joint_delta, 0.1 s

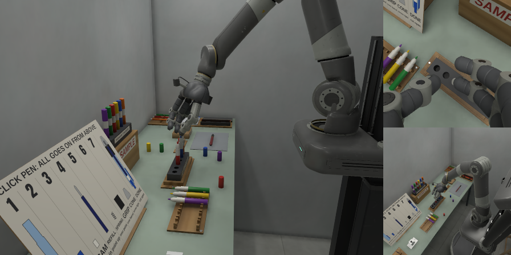R joints 28 13 11 126 36 41 -8, 557 -20 188, 37 37 -85, 57 -81 -10, 17, tips 0 -21 176, 30 19 178, 0 19 178, -30 122 159. Torso joints 776. Base. Camera 365 950 522, 15 -94 -32, -99 -15 -1

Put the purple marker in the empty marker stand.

R404485470488366470738501t500500500i500500500m500500500r500504496 B500500500
